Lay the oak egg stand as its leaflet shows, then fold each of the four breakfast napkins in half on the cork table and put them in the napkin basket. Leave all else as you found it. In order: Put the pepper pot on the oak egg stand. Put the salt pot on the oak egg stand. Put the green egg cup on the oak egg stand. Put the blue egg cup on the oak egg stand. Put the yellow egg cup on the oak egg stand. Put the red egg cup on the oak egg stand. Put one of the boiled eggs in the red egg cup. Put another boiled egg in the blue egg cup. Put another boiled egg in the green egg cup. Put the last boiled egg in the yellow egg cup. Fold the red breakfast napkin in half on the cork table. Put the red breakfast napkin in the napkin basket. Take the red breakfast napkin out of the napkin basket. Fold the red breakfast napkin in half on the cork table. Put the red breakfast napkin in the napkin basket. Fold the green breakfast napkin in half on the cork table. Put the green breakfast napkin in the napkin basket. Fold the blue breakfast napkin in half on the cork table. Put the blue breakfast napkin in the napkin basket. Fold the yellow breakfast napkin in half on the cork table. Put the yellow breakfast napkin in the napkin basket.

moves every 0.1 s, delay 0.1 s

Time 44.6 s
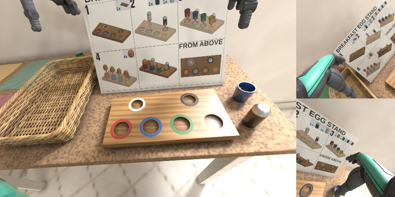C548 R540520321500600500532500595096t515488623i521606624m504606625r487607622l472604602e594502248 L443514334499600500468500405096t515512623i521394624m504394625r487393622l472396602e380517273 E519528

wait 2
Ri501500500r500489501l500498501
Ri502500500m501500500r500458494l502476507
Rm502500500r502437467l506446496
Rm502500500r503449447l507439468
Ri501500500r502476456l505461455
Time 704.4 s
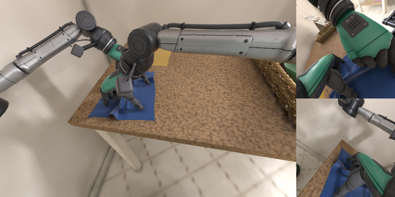C547 R466571312497600501403497522075t516484622i515605624m506543574r490541566l479540559e565523268 L476571338500600500403500522070t516513623i515399625m506456574r490459566l478461559e392538292 E522528

R503500500 L503501499i499493497
R503501500500500500500t499504501 L504500499i500492497
R503501499t499503501 L504500500
R503501499 L503500500
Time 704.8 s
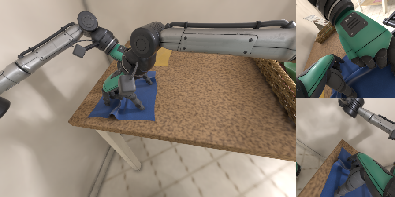C547 R468570312497600501403497522072t516488623i515605624m506543574r490541566l479539559e566523268 L477571338500600500403500523072t515513623i515396624m506456574r490459566l478461559e393538293 E522528

R503501499500500500500 L503500499i500499500
R504502500 L503500499i500502500
Rt500499500 Li500502501
Rt500497499 Lt499498501
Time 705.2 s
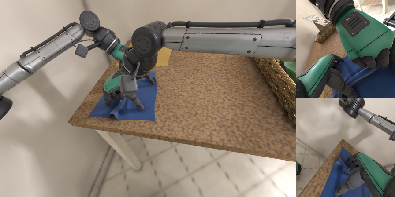C547 R469570311498600501403498522068t515491624i515605624m506543574r490541566l479540559e567523268 L478571338500600500403500522073t515513623i515393623m506456574r490459566l478461559e393538293 E522528

Rt500496499
R501502500500500500500t500495499
R501501500t500503500i500497501 L500499500t500496501i500503501
R500497501t500510501i500492502 L499496501t500492502i500508502
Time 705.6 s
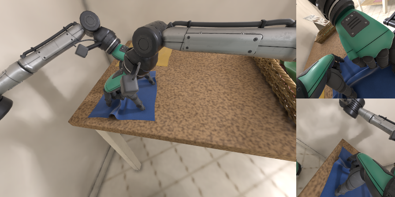C547 R469570311498600501403498522069t515491624i515605624m506543574r490541566l479540559e567523268 L478571338500600500403500522072t515513623i515394624m506456574r490459566l478461559e393538293 E522528

R498493501t500515501i500488502 L497493501t500487501i500511501
R497493501t500513500i500489500e497494500 L497492501t500486501i500512501
R497494501t500510500 L497494501t500489500i500512500
R498496501t500511500i500499498 L497496501t500489500i500512500
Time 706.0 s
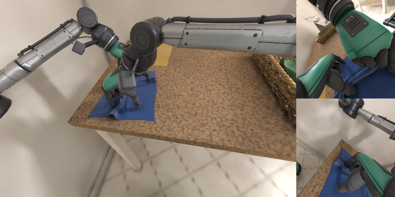C547 R468568311498600501403498523048t515504625i515591628m506543574r490541566l479540559e567522268 L477569338500600500403500522053t515500625i515406625m506456574r490459566l478461559e393538293 E522528

R498498501t500514500i500496499 L497498501t500489500i500511500
R498499501i500490500 L497499502t500489500i500511500
R498499500t500509500i500489500 L497499502t500490500i500512500
R498499500t500501500i500489500 L497499501t500491500i500505500
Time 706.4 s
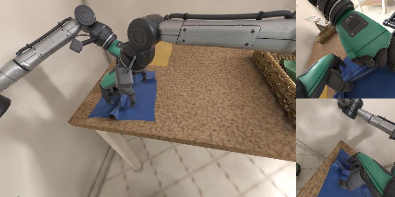C547 R468568312498600501403498522034t515516625i515587626m506543574r490541566l479540559e565521268 L476568339500600500403500523035t515488625i515419626m506456574r490459566l478461559e393537293 E522528

R498499501t500501500i500489500 L498499501t500493500i500506500
R498500501t500502500i500494500 L498499501t500496499i500508499
R498500501t500500499i500498500 L497500501t501483495i502523494m500500497r500500497l500500498
R498500501t501513497i502487497m500500499r500500499l500500499 L497500501t500498500i500502500m500500501r500501500l501500500
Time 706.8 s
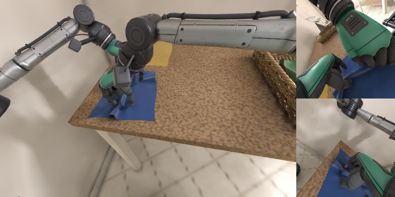C547 R467567312498600501403498522022t515521625i515572626m506543574r490541566l479540559e565521268 L475568340500600500403500523019t515477625i515430625m506456574r490459566l478461559e393537293 E522528

R497499501t500501500i500498500m500500501r500499500l500500501 L497500501t500502501i499494501m500500501r500500501
Rt500506500i500493499m500500499l500499500 L497499501l500500501
R498500500t499496501i499505501m500500501l500500501 L497500501
R498501501 L498500501
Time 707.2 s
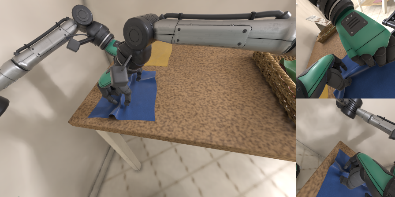C547 R466567313498600501403498523013t516527624i516566625m506543574r490540566l479539559e564522268 L474568340500600500403500522014t515474624i515433625m506456574r490460566l479461559e392537292 E522528

R498501501 L498500501
R498500501 L497500501
R498500501 L497501501
R498501500 L497501501
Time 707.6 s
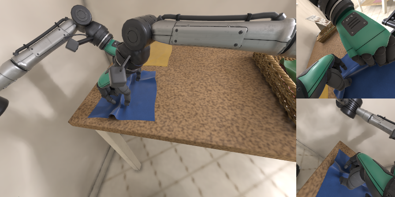C547 R465568313498600501403498522017t515524624i515569625m506543574r490540566l479539560e563522269 L473568341500600500403500522017t515476624i515431625m506456574r490460566l478461559e392537292 E522528

R498501500 L497501501
R498501501 L498501501
R498501501 L498501501
R498501501 L497501501
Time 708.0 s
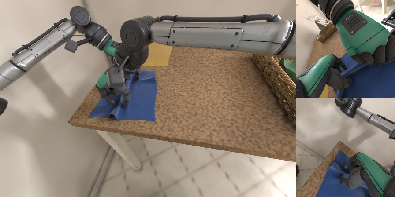C547 R464568314498600501403498523017t515524624i515569625m506543574r490540566l479539560e562522269 L471569341500600500403500523017t515476624i515431625m506456574r490460566l478461559e392537292 E522528

R499501500 L497501501
R500501500 L498501501
R501501500 L499501501
hold
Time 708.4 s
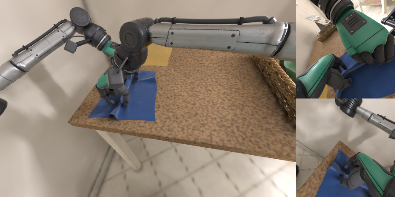C547 R463569314498600501403498522017t515524624i515569625m506543574r490540566l479539560e561523269 L470569342500600500403500523017t515476624i515431625m506456574r490460566l478461559e392537292 E522528

hold
L500500500
hold
Rt500502500i500498500 Lt500496500i500502500
R501500501t500505500i500496500 L501500500t500494500i500504500
R502501502i500496500 L501501500t500494500i500504500
